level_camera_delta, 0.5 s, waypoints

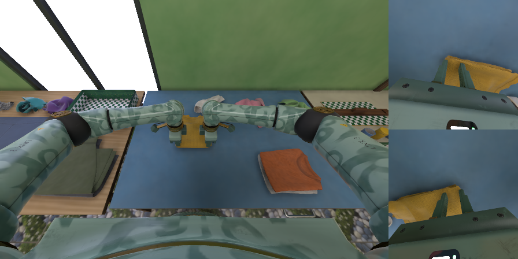R 69 556 326, 0 100 -2, 1 -2 -100, 28. L -79 554 327, -1 100 0, -2 0 100, 28. Base. Head 0 54. Camera 1370, 0 81 58, 100 0 0

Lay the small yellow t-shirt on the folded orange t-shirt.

R500515500500500500500 L501515500500500500500
